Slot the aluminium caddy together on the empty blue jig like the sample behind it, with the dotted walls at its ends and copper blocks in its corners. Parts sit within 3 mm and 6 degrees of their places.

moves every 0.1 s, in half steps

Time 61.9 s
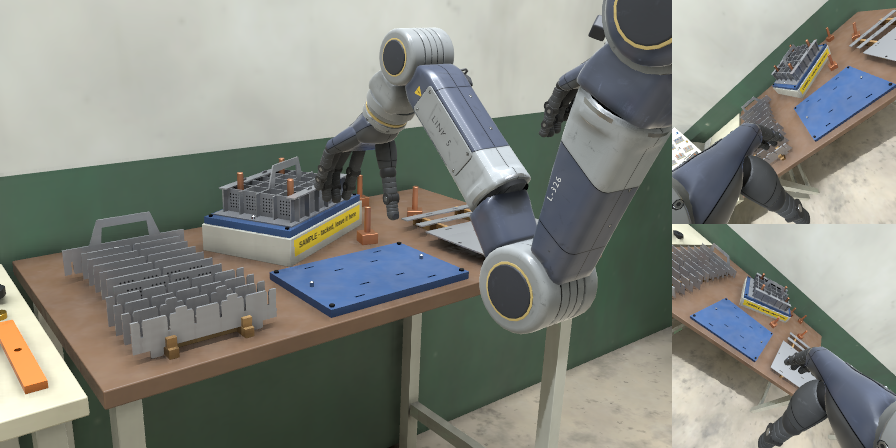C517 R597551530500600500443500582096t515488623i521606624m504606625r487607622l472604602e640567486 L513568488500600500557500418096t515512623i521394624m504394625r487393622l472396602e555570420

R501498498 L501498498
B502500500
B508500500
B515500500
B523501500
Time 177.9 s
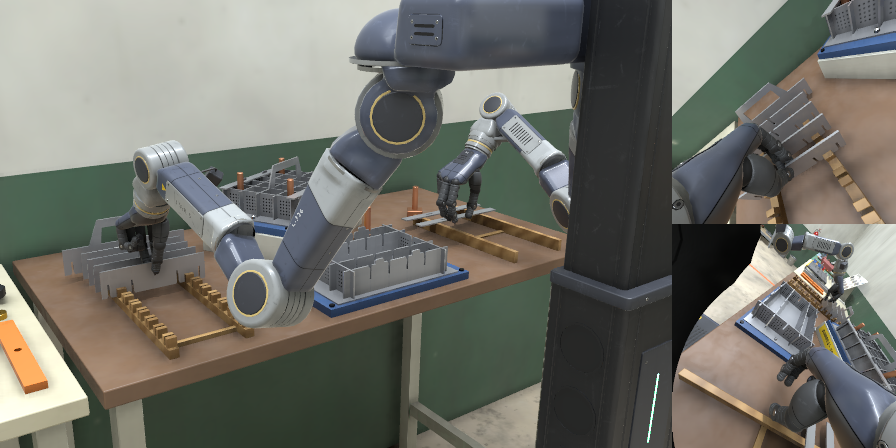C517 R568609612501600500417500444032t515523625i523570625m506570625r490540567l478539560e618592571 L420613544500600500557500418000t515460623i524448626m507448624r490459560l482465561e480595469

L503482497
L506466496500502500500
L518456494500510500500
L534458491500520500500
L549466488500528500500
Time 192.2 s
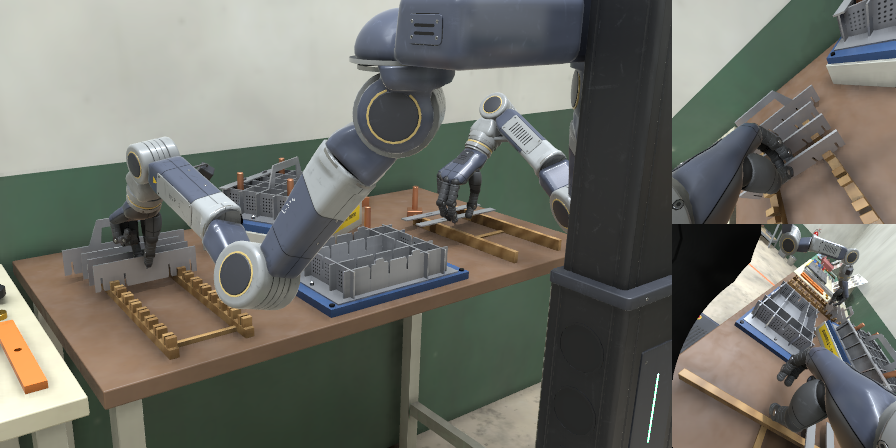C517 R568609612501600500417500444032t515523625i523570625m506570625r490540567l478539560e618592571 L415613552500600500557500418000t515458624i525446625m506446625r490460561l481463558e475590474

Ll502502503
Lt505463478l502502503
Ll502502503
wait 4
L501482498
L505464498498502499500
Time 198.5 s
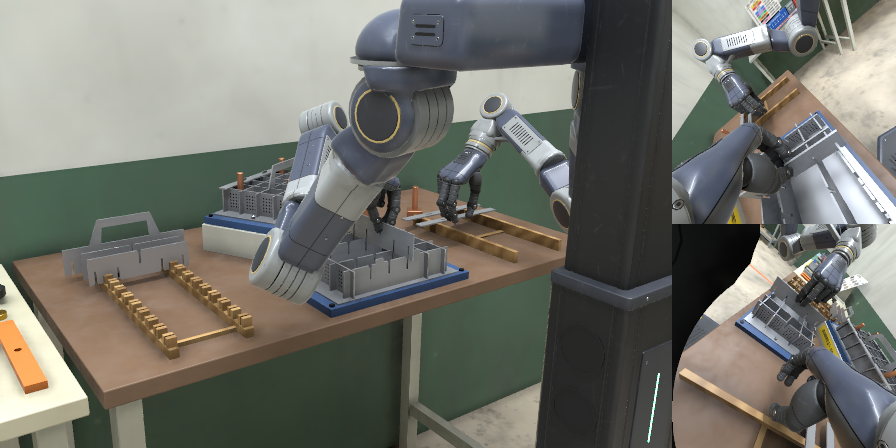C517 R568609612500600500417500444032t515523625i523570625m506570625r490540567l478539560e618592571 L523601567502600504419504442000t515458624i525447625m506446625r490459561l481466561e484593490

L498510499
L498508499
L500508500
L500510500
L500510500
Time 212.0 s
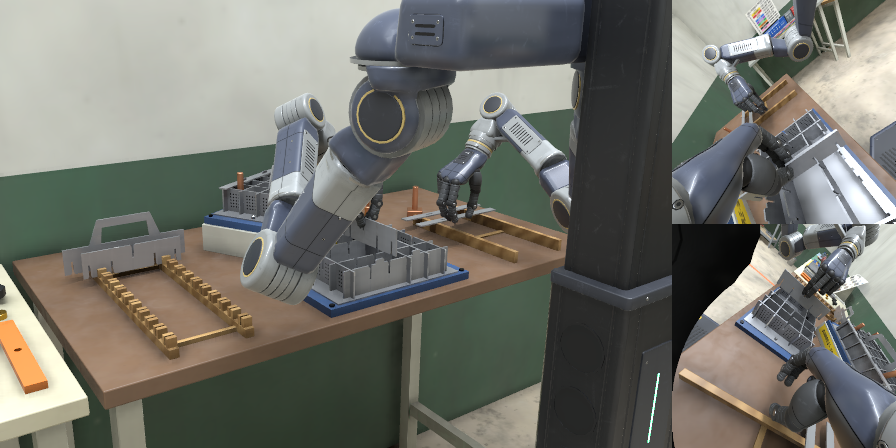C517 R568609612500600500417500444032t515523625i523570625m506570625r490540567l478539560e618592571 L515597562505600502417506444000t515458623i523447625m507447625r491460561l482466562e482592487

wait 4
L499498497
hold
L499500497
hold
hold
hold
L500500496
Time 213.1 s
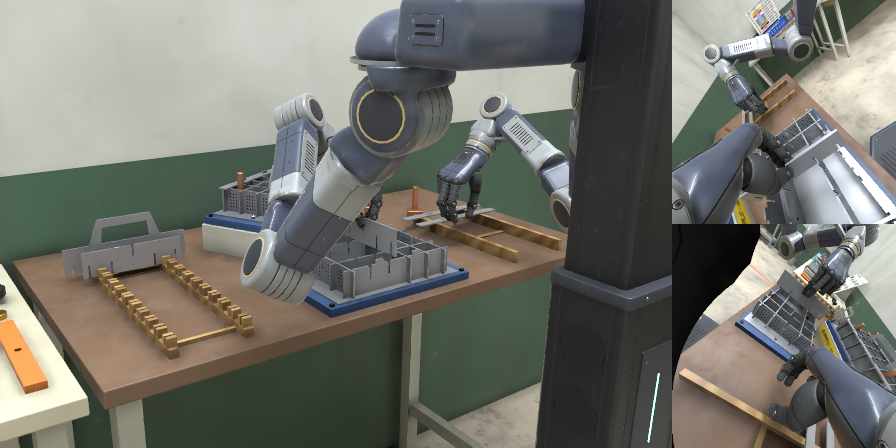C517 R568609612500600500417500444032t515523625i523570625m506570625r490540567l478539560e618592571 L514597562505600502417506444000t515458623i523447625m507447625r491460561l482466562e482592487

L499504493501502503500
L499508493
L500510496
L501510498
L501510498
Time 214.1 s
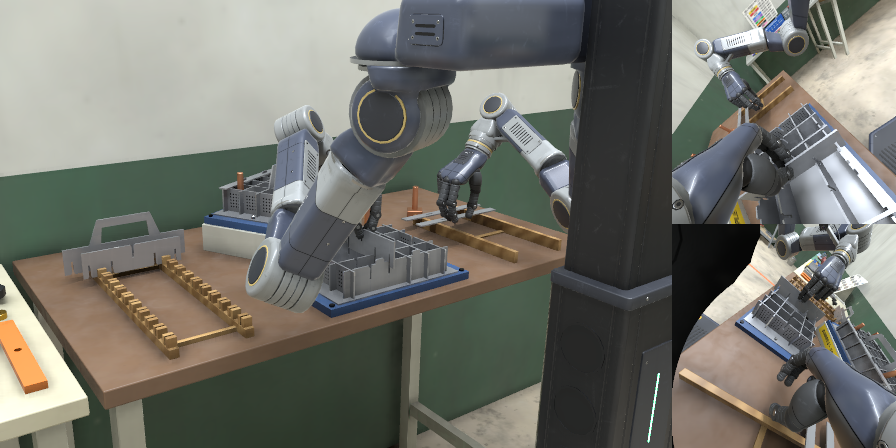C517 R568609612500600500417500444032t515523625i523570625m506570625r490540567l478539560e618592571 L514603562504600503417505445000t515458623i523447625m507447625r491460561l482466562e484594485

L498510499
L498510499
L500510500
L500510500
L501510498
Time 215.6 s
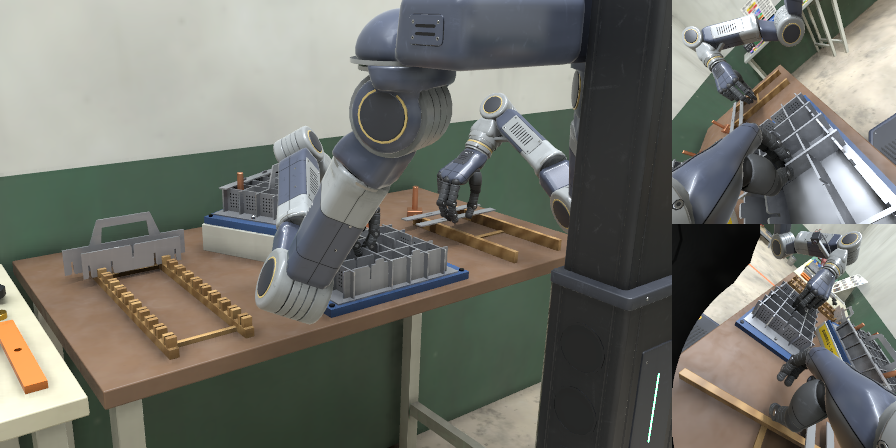C517 R568609612500600500417500444032t515523625i523570625m506570625r490540567l478539560e618592571 L513612562504600503417505445000t515458623i523447625m507447625r491460561l482466562e487597482

hold
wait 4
L501502498t502481492i498510496m499510495l499500500
Lt501500500i500501500m500501500l500499500
Lt500501500i500498500m500499500l501500500
L499498497t500502500i500497500m500497500l501500500
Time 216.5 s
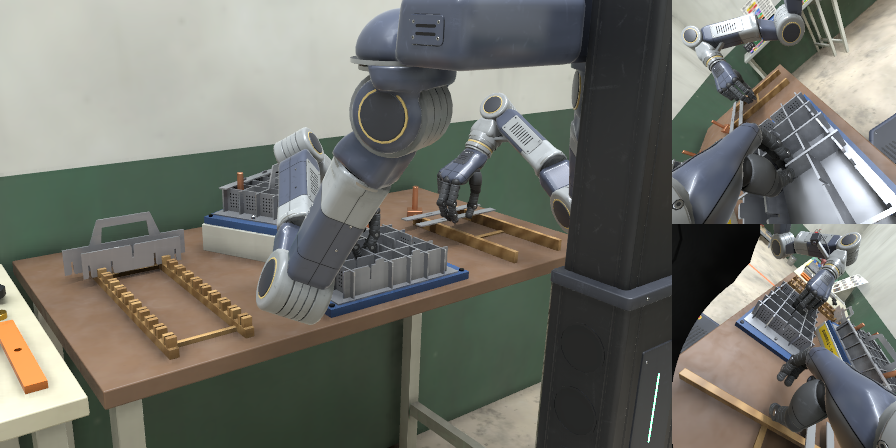C517 R568609612500600500417500444032t515523625i523570625m506570625r490540567l478539560e618592571 L513612562504600503417505445000t516461624i523446625m507446625r490459561l481466562e487597482

L499484497t500502500i500496500m500496500
L499466497500498500500t500508500i500492500m500491500r500500501l500499500e480486511
L488440497502494501500m499492500r500500502l499498499
L472428495504488500500
L448450494505478498500t499503500r500500502l499497498
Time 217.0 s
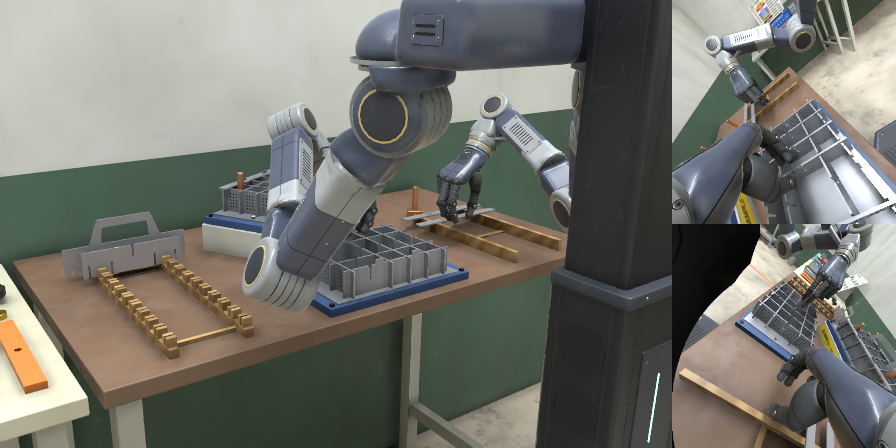C517 R568609612500600500417500444032t515523625i523570625m506570625r490540567l478539560e618592571 L509599562504600505421506439017t515469624i523437625m507436625r490459563l480464561e482594484

L430482492507468499500r500500502
L423498492510466498500i501499500l500497499
L423500492510466498500r500500502
L421500493509466499500l500499500
L421502493509464499500
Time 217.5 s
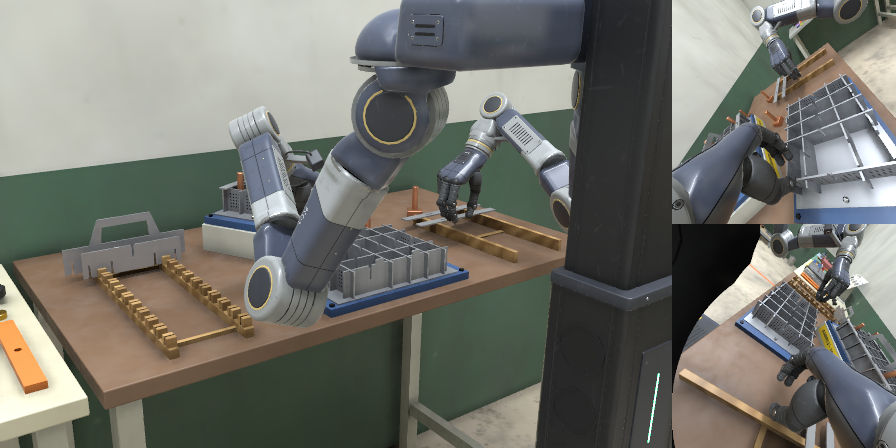C517 R568609612500600500417500444032t515523625i523570625m506570625r490540567l478539560e618592571 L488599561503599515444514418018t515470624i524436625m507436625r491460566l479461560e485597476

L422502493509464499500
L425502492509466499500
L423500492509466499500
L423500492509466499500
L422502493509466499500
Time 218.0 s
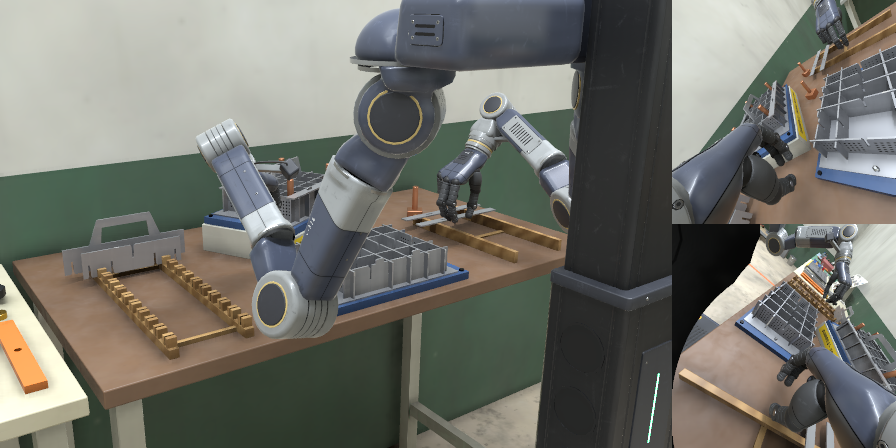C517 R568609612500600500417500444032t515523625i523570625m506570625r490540567l478539560e618592571 L466599560498597523474522406018t515470624i524436625m507436625r491460566l479461560e488599471

L424502494509466499500e501502487
L425500492509464499500
L423500492509464499500
L424500494510466498500
L424500494510466498500
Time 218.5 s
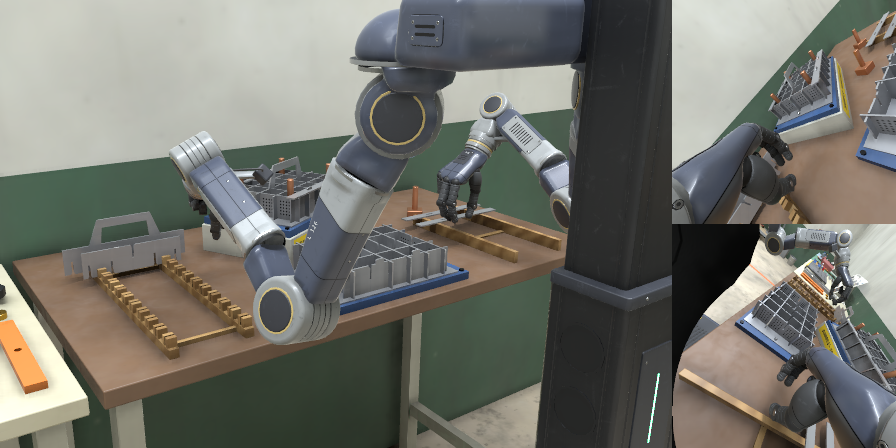C517 R568609612500600500417500444032t515523625i523570625m506570625r490540567l478539560e618592571 L445600559492595529506530405018t515470624i524436625m507436625r491460566l479461560e489600469

L423502492509464499500
L425502492509464499500
L426500495509466499500
L424500494509466499500
L424500494509466499500
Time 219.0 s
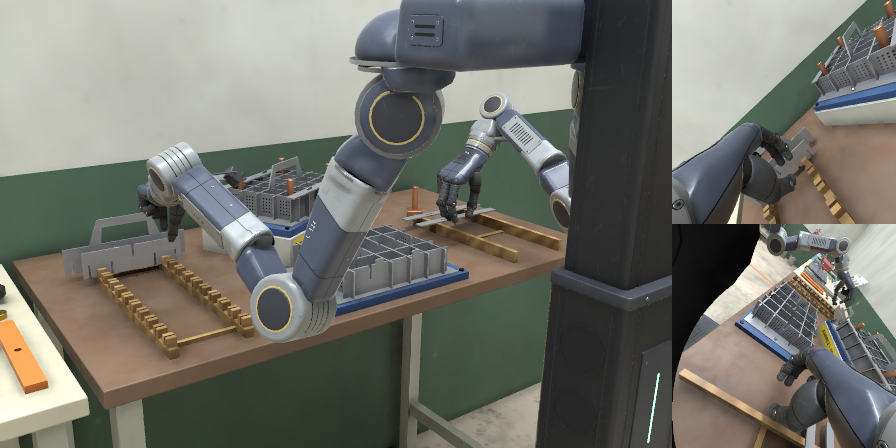C517 R568609612500600500417500444032t515523625i523570625m506570625r490540567l478539560e618592571 L423600557483593533537537415018t515470624i524436625m507436625r491460566l479461560e488599470

L427504498509466499500
L432514513506472500500
L441522527504482502500
L459524530504490502500
L476520527
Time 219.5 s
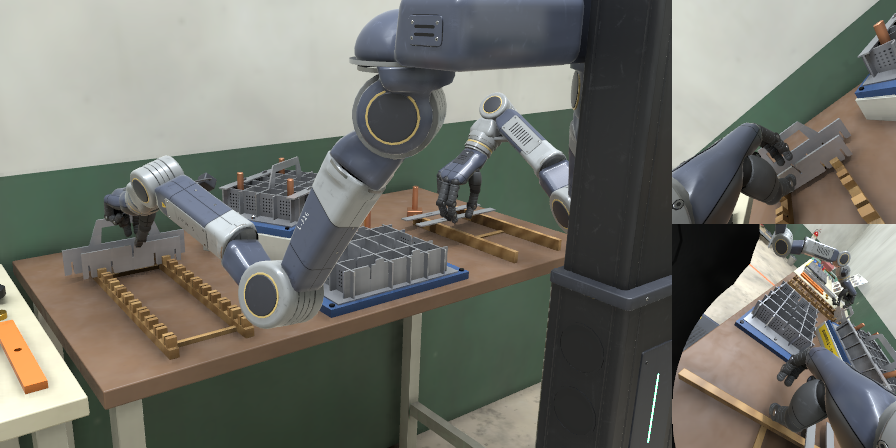C517 R568609612501600500417500444032t515523625i523570625m506570625r490540567l478539560e618592571 L407605563477592533552540425018t515470624i524436625m507436625r491460566l479461560e483596474

L492510514
hold
L503500499
hold
hold
hold
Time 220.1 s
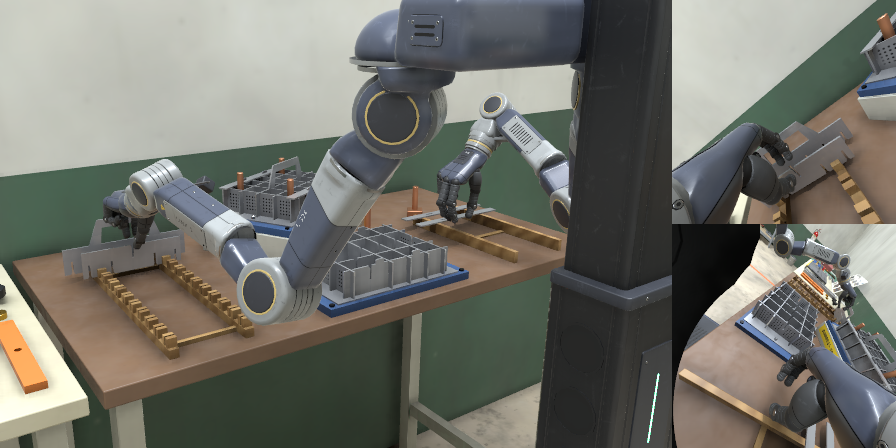C517 R568609612500600500417500444032t515523625i523570625m506570625r490540567l478539560e618592571 L406606564477591534552541425018t515470624i524436625m507436625r491460566l479461560e483596475

hold
hold
hold
L503498497
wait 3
L498510504t500496500i500503500m500504500
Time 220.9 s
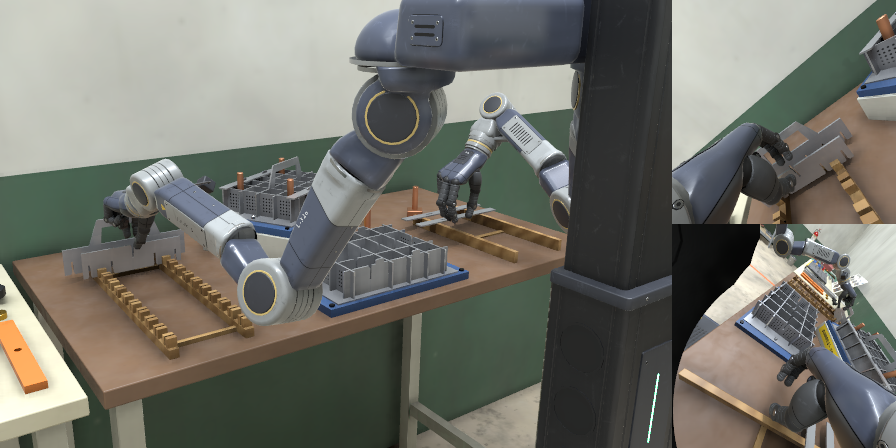C517 R568609612500600500417500444032t515523625i523570625m506570625r490540567l478539560e618592571 L407606564477591534552541425018t515470624i524436625m507436625r491460566l479461560e483596475

L494524508
L493530512i500504500m500505500
L494526510t500497500i500504500m500505500
L498514506t500497500i500504500m500499500
L500504500i500504500
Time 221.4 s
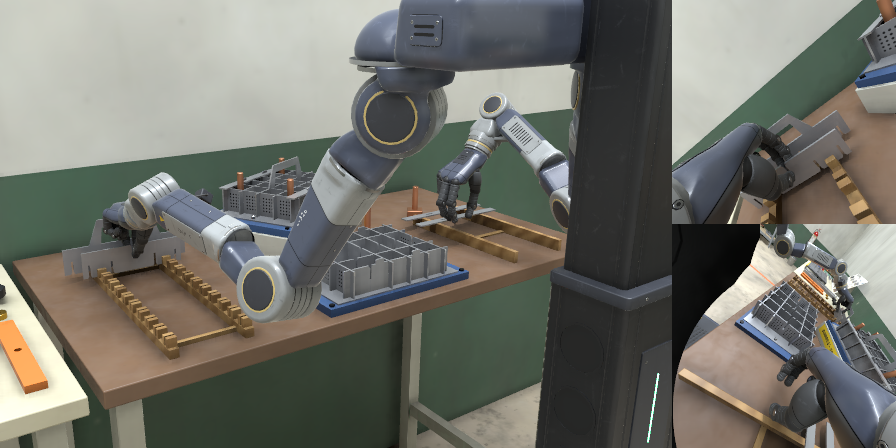C517 R568609612501600500417500444032t515523625i523570625m506570625r490540567l478539560e618592571 L405613567477591534552541425008t515465624i524442625m507442625r491460566l479461560e482596476

Lt500497500i500504500
Lt500497500i500504500
L501498498i500504500
Lt500497500i499502500
Lt501494498i499503499m500503499
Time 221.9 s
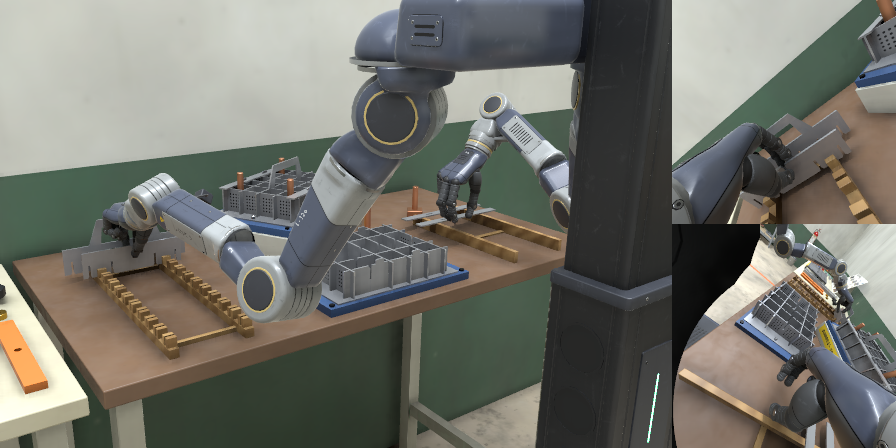C517 R568609612500600500417500444032t515523625i523570625m506570625r490540567l478539560e618592571 L405613567477591534552541425004t515462624i524445626m507439625r491460566l479461560e483596476

Lt503479491i497510495m499510495r499500498l500500498
Lt505467482i496518492m499517492r499500497l501500497
Lt505465480i495520490m499516492
L501496498500500500500i494520490m499513493r500500498l503503501
Li491520489
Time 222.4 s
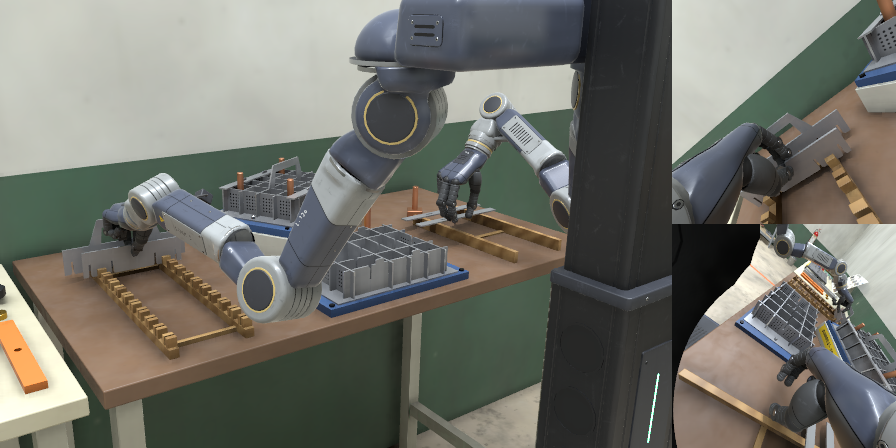C517 R568609612501600500417500444032t515523625i523570625m506570625r490540567l478539560e618592571 L405613567477591533552540425000t516458623i525446625m509445623r490460563l480462558e482596476

Lt504467481
Lt505468481i495520490l502502503
hold
hold
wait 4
L503482499
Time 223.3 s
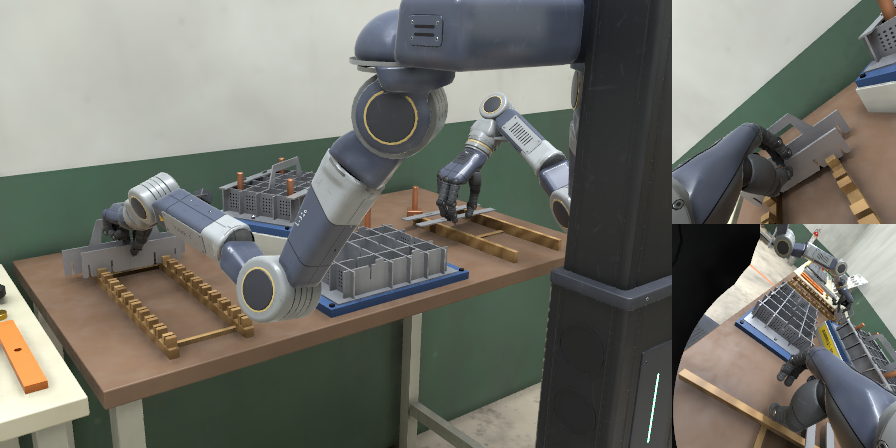C517 R568609612501600500417500444032t515523625i523570625m506570625r490540567l478539560e618592571 L405612567477592533552540425000t515457623i525446625m507445623r490460563l481466561e482596476

L505464498500502500500e488492497
L526456485498510499500e493496486
L550458469497522501500
L569468455496530500500
L580476449494534498500
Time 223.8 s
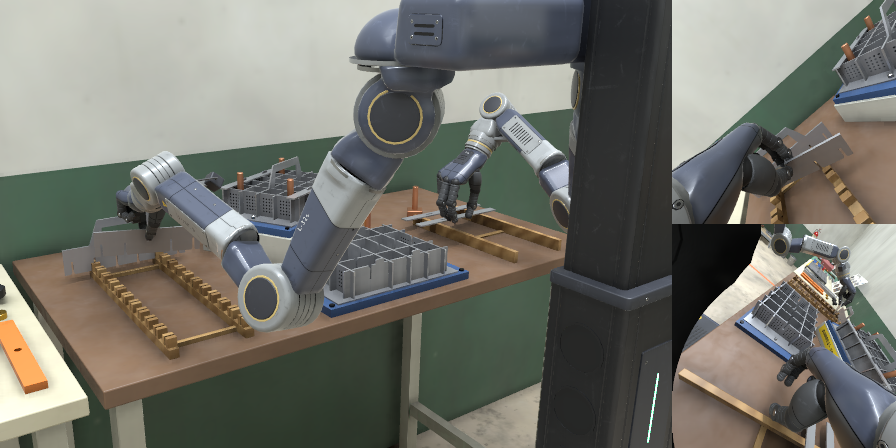C517 R568609612501600500417500444032t515523625i523570625m506570625r490540567l478539560e618592571 L416603560482592534539538416000t515457623i525447625m507444623r490460563l481466561e483597472

L584480449494536498500
L584480449493538497500
L585482447493538497500
L585482447494538498500
L586482451494538498500
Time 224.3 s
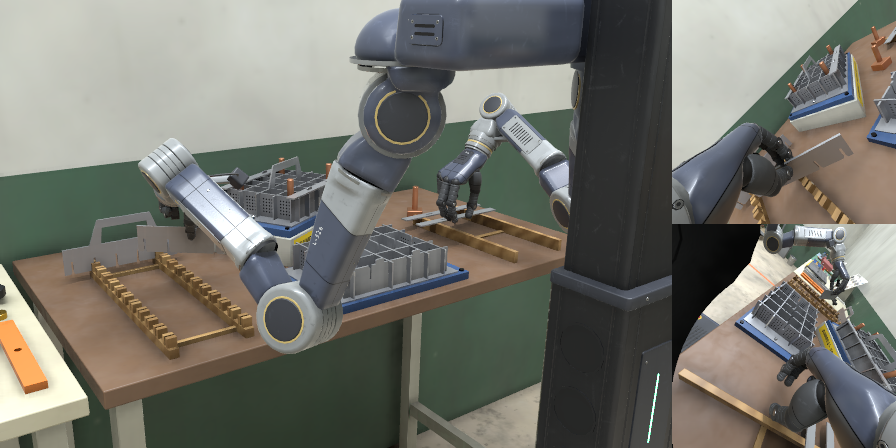C517 R568609612501600500417500444032t515523625i523570625m506570625r490540567l478539560e618592571 L439598546495594533508533406000t515457623i525447625m507444623r490460563l481466561e490601465

L584482455493538497500
L583484463493538497500
L581488473494538498500e500500489
L580492486494538498500
L578492496494538500500
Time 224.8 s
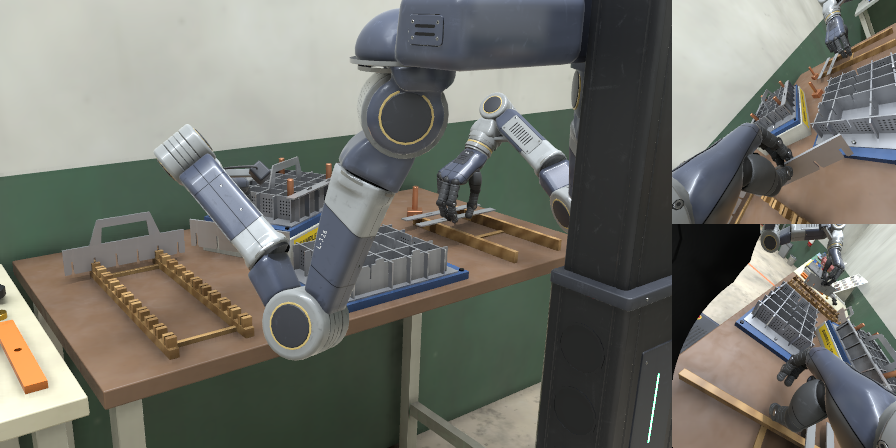C517 R568609612501600500417500444032t515523625i523570625m506570625r490540567l478539560e618592571 L462594539506596528476528407000t515457623i525447625m507444623r490460563l481466561e492601462

L576494510496538500500
L572496519496538500500
L572498526496538500500
L570500529497536501500
L570500529497536501500
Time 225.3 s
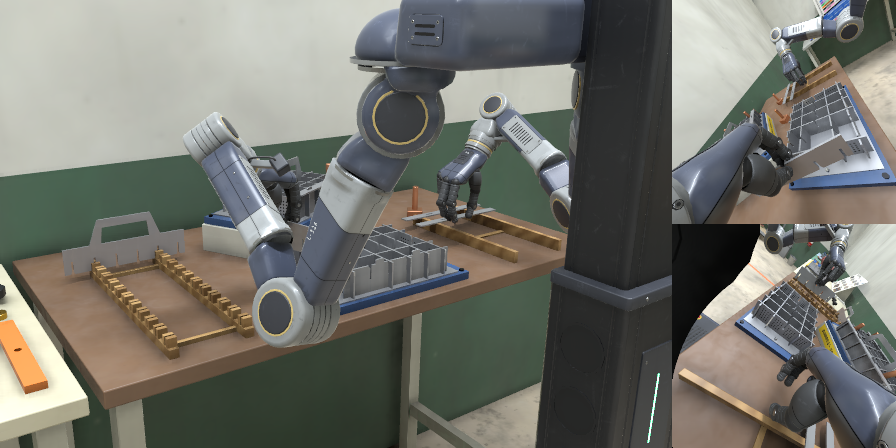C517 R568609612501600500417500444032t515523625i523570625m506570625r490540567l478539560e618592571 L481594545513597520445524420000t515457623i525447625m507444623r490460563l481466561e489600466

L570500529497536501500
L570498529497536501500
L572498530497536501500
L570498529497536501500e474480537
L565502527497534501500e476480536
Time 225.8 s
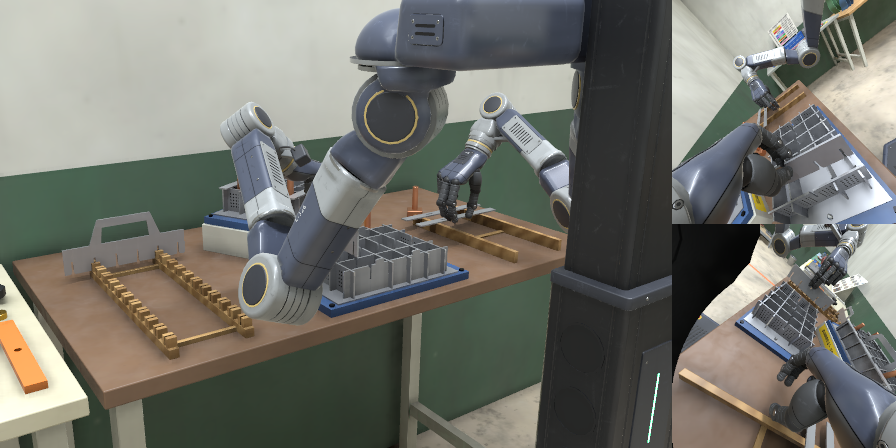C517 R568609612500600500417500444032t515523625i523570625m506570625r490540567l478539560e618592571 L500594554517598512420521443000t515457623i525447625m507444623r490460563l481466561e483596475

L547510518498524499500
L527518509498514499500
L512514503
hold
hold
hold
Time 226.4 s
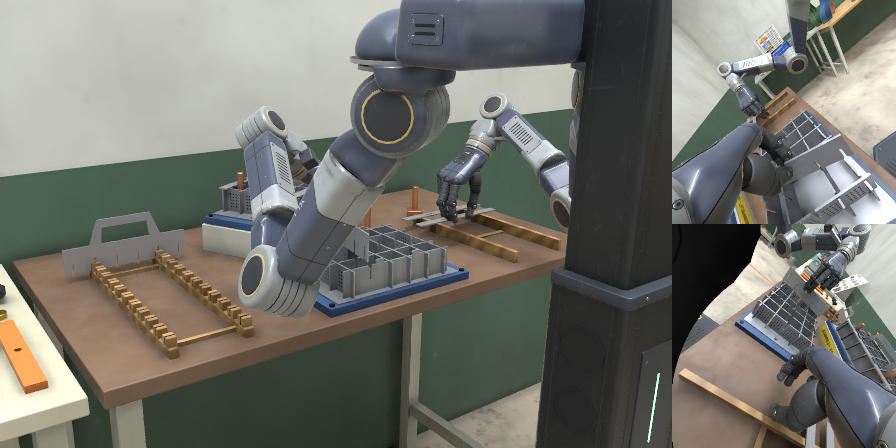C517 R568609612500600500417500444032t515523625i523570625m506570625r490540567l478539560e618592571 L506597556518598509416520450000t515457623i525447625m507444623r490460563l481466561e482595479

hold
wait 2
L499498497502498501500
L500498496503496499500
L500498496503490499500
L500498496503486499500
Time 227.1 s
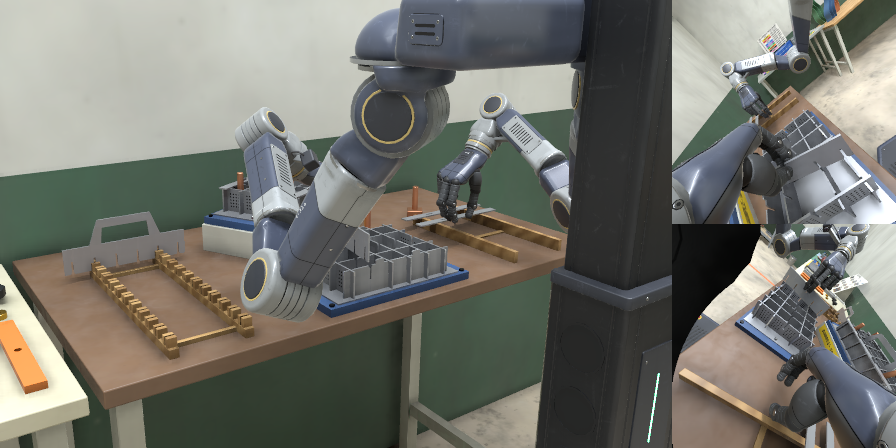C517 R568609612500600500417500444032t515523625i523570625m506570625r490540567l478539560e618592571 L506597556518598511418521447000t515457623i525447625m507444623r490460563l481466561e483596478

L498498495503486499500
L500498494503484499500
L500500496503484499500
L500500496503486499500
L500498496502490501500
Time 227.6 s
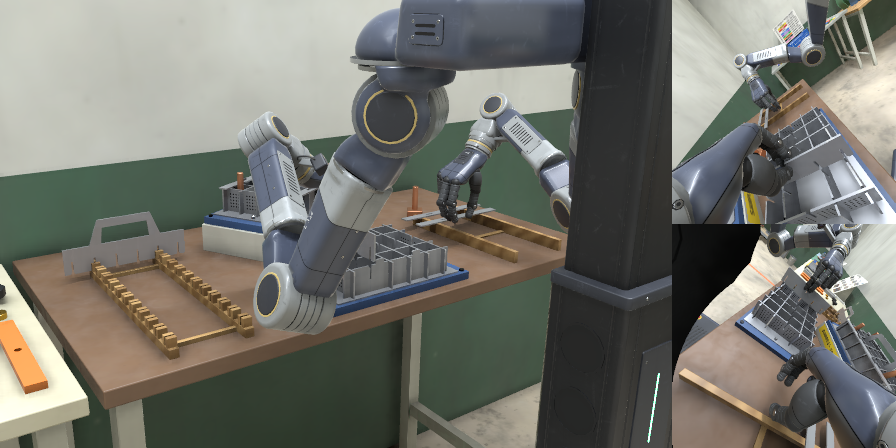C517 R568609612500600500417500444032t515523625i523570625m506570625r490540567l478539560e618592571 L505597555517597516426523437000t515457623i525447625m507444623r490460563l481466561e488599474

L500498496500494500500
hold
hold
hold
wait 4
L501502498
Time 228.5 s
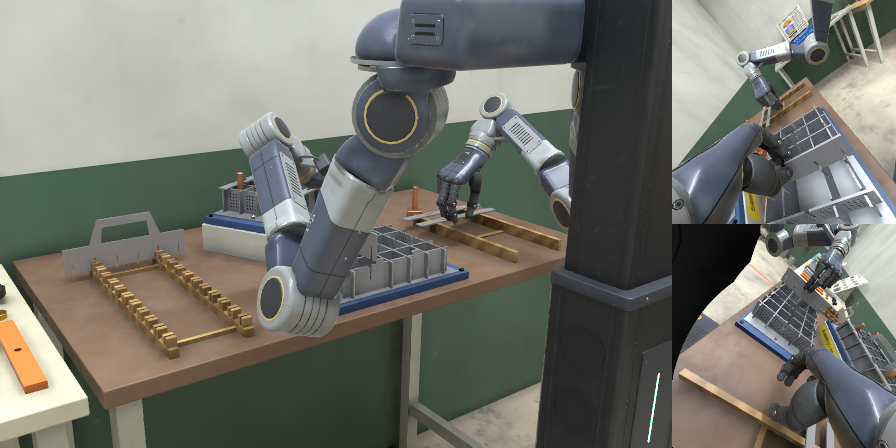C517 R568609612500600500417500444032t515523625i523570625m506570625r490540567l478539560e618592571 L505597555517597516428523435000t515457623i525447625m507444623r490460563l481466561e489600473

L501506498
L501508498
L501508498
L502510496
L502510496
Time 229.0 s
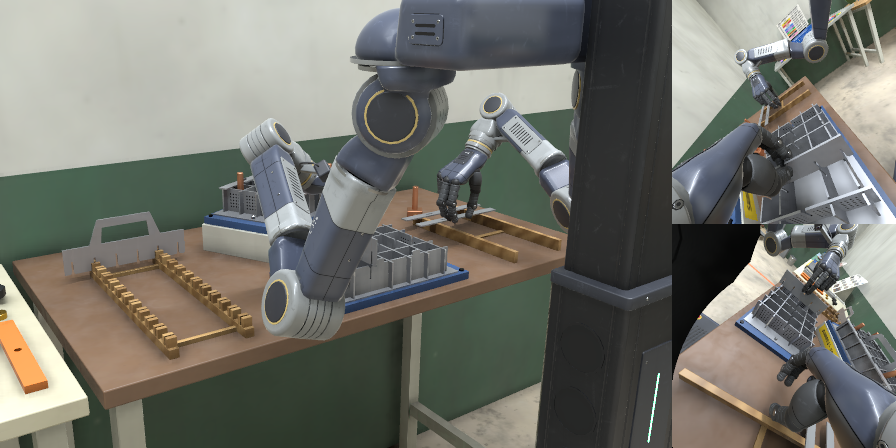C517 R568609612500600500417500444032t515523625i523570625m506570625r490540567l478539560e618592571 L505600555517597516428523435000t515457623i525447625m507444623r490460563l481466561e491600472

L501510498
L498510499
L498510499
L500510500
L500510500
